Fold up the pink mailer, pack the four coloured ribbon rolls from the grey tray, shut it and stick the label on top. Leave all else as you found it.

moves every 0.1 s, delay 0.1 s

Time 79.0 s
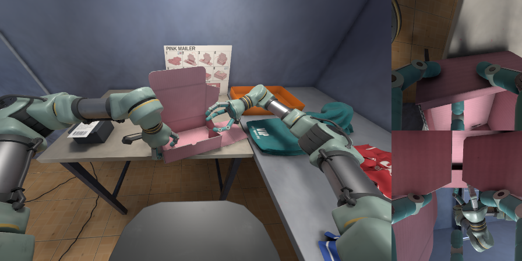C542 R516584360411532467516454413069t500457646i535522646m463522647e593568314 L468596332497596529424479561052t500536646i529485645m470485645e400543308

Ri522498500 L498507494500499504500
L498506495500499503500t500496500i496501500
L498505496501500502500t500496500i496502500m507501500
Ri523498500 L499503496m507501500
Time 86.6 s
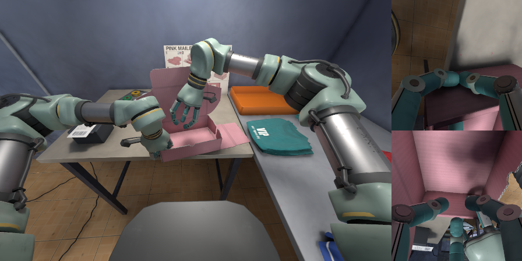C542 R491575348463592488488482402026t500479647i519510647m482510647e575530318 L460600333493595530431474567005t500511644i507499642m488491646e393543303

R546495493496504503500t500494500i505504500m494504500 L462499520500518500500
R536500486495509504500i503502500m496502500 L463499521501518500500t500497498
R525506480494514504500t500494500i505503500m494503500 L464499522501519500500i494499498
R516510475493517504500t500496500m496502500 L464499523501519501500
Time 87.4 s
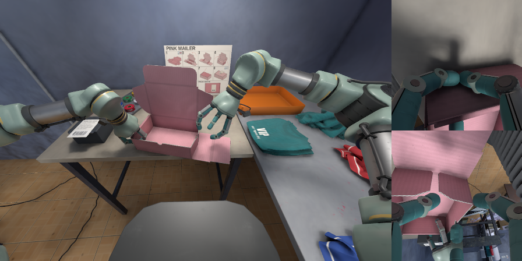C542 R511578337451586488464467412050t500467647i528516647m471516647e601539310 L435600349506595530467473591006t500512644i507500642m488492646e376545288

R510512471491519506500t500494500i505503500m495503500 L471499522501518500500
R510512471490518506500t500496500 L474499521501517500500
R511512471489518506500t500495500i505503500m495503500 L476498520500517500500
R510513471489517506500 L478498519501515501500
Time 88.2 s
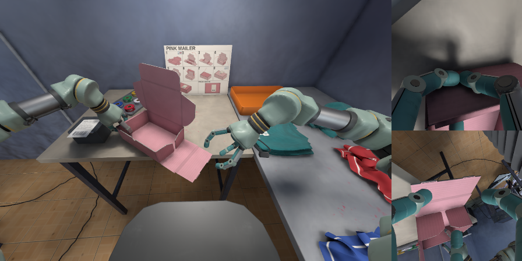C542 R519588315434575494436440451074t500455647i539522647m461522647e624555292 L418600363517595526503473596006t500512644i507500642m488492646e374546285

R510513472488516507500t500495500i505503500m495503500 L500499499
R510513472487516507500t500496500 L500499499
R510513472486515507500t500495500i505503500m495503500
R509511474487513506500i503502500
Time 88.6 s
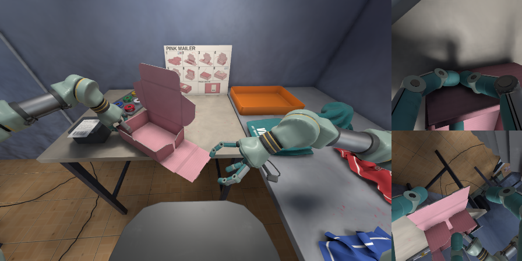C542 R522593305427568497434429476085t500449647i544525647m456525647e632560281 L418600363517595526503473596006t500512644i507500642m488492646e374546285

R506507482492509504500
R503502491496504502500
hold
hold
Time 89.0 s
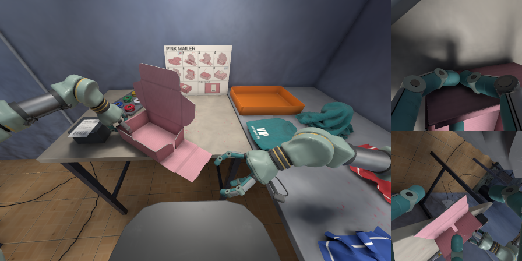C542 R524596300423564499436424490091t500447647i546527647m454527647e634562276 L418600363517595526502473596006t500512644i507500642m488492646e374547286

hold
hold
hold
R499499499
hold
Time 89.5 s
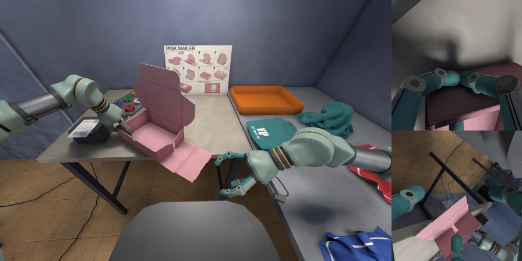C542 R524596300424564498436424490091t500447647i546527647m454527647e635562275 L418600363517595526502473596006t500512644i507500642m488492646e374547286

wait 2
R500499500
R500499501 L500499501 B499500500
R500499503 L500499503 B496500500
R500499505 L501498505i495498498m513510492 B494500500
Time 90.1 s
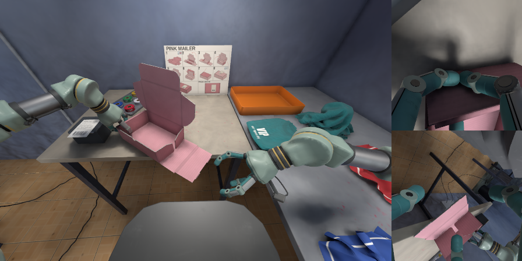C542 R524596300424564498436424490091t500447647i546527647m454527647e634562275 L418600364517595526502473596006t500512644i507500642m488492646e374546285

R500498507 L501498507 B492500500
R499499510 L500498510 B490500500
R499499512 L500499513m513510491 B487500500
R500499514 L500499513t499497499 B486500500
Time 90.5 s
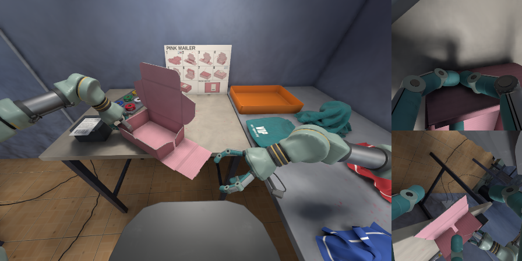C542 R524596303424564498436424490091t500447647i546527647m454527647e634562277 L418600366517595526503473596006t500512644i507500642m488492646e376546288

R500498515 L500498514 B485500500
R500499516 L499498516 B485500500
R499499517 L500499517 B484500500
R500499517 L500499517 B484500500
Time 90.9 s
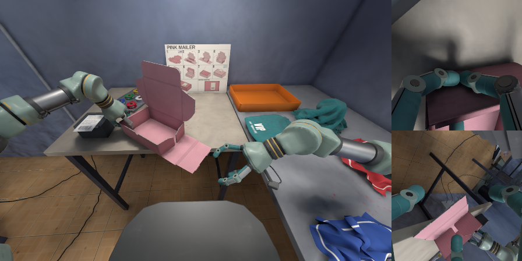C542 R523596310424564498436424490091t500447647i546527647m454527647e631563280 L417600373517595526502473596006t500512644i507500642m488493646e381546292

R500499516 L500498516 B485500500
R500499515 L500498515 B486500500
R499499515 L500499515 B486500500
R499499514 L500499513 B487500501
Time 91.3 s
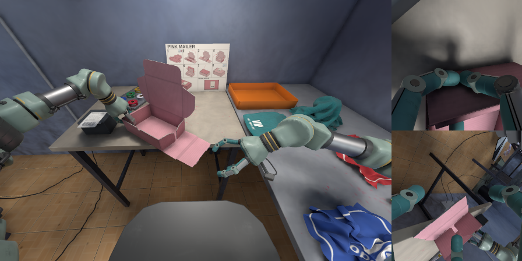C542 R523596316424564498436424490091t500447647i546527647m454527647e629563283 L417600380517595526503473596006t500512644i507500642m488493646e385546297

R499498511 L500498510 B489500500
R500498508 L500498508 B492500500
R500499506 L500499507 B494500500
R500499505 B496500500
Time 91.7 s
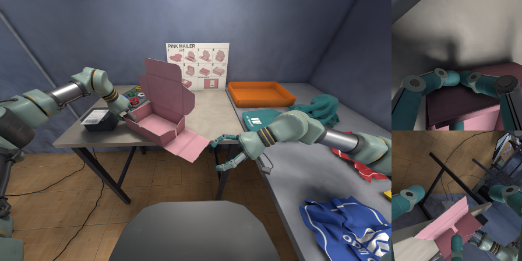C542 R523596320424564498436424490091t500447647i546527647m454527647e628563285 L417600384517595526503473596006t500512644i507500642m488493646e389546300

R500499502 L500499502
hold
hold
hold
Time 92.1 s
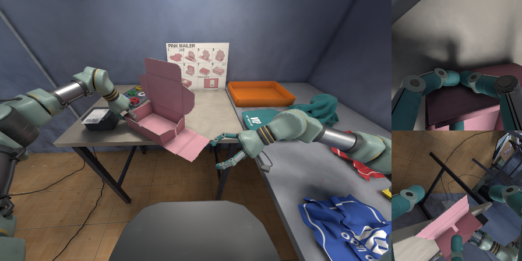C542 R523596321424564498436424490091t500447647i546527647m454527647e628563285 L417600385517595526502473596006t500512644i507500642m488493646e389546301

hold
Li496498499m510507494
Lt500499499i499499499m503502498
Lt500501500i501500500m499500500
Lt500503500i502499500m498499500
Lt500504500i503498500m498499499
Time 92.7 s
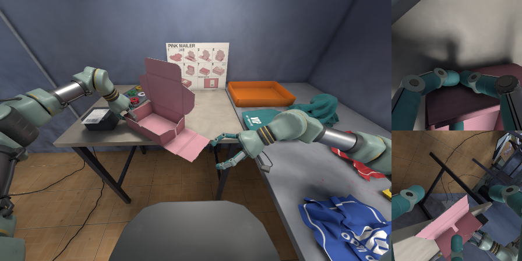C542 R523596321424564498436424490091t500447647i546527647m454527647e628563285 L417600385517595526502473596009t500513644i508500642m486491646e389546301

Lt500505500i504497500m497498499
Lt500508502i508493503m494497500
Li509492504
Lt500505502i507493504
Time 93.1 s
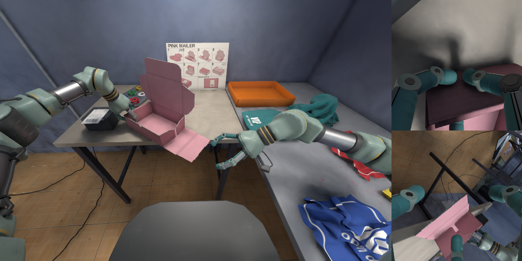C542 R523596321424564498436424490091t500447647i546527647m454527647e628563285 L417600385517595526503473596022t500520645i514495643m481489646e389546301

Li505495502
Rt500496500i503502500m497502500 L501495499
R498502496 L501477499
R495505493t500496500i504502500m497502500 L504457498499500499500i500499500m501501500
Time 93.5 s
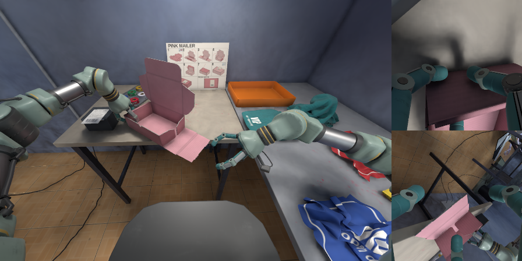C542 R523596321424564498436424490092t500446647i547527647m453527647e628563285 L417600385517595526503473596031t500523647i520489646m479488646e389546301

R494507490t500496500i504502500m496502500 L511450497496502498500
R494507490500501500500i504502500 L521459496492503497500m499500500
R494508490t500494500i505503500m494503500 L532476496488504496500t500496499i496502499m504502499
R494508491t500497500i503502500m497501500 L540492496486505496500t500493498i492505497m508504497
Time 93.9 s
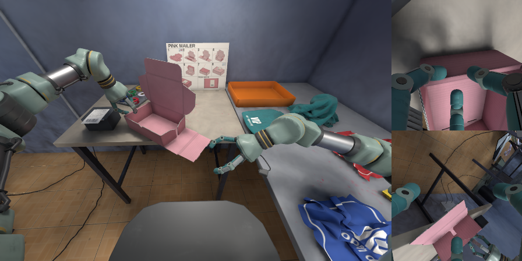C542 R521599318424564499436424490104t500440647i552530647m448530647e628565285 L422584384520596520504479598031t500523647i520488646m479488646e397536305

R494508490t500494500i506503500m494503500 L542510495487505497500t500493498i492505497
R494508490501501500500t500498500i503501500m498501500 L538525493489504498500t500502501i502499501m498499501
R493508490t500493500i506504500m494504500 L530537492493502499500
R493507490500501500500t500497500i502502500m497502500 L523542492496500501500
